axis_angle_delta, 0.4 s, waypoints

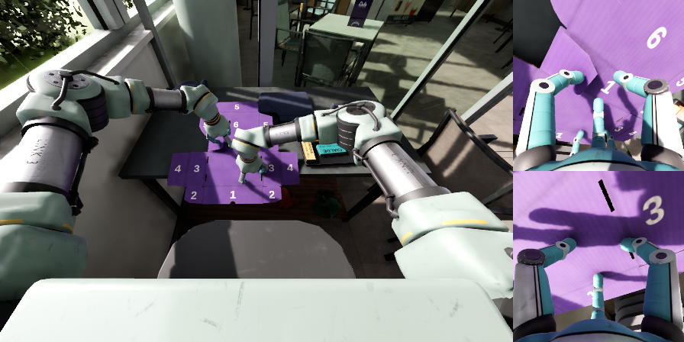R 507 27 818, 25 0 -97, -84 -51 -21, 74, tips 0 -45 147, 39 23 146, -39 22 146. L 638 136 874, 29 -13 -95, 89 -34 32, 51, tips 0 34 147, 29 -17 146, -29 -17 147. Base. Camera 97 0 1400, 58 0 -81, 0 -100 0

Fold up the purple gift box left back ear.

right position: 0.2 0.0 -0.9; rotation: 0.92 -0.38 0.04 0.7; thumb: 0.0 0.1 0.0; index: -0.3 -0.3 0.1; middle: -0.4 0.1 0.1
left position: 0.2 -0.1 -0.2; rotation: -0.90 -0.28 -0.33 0.7; gripper: 5.1; index: -0.1 0.0 0.1; middle: 0.0 0.0 0.0
base: 0.0 0.0 0.0
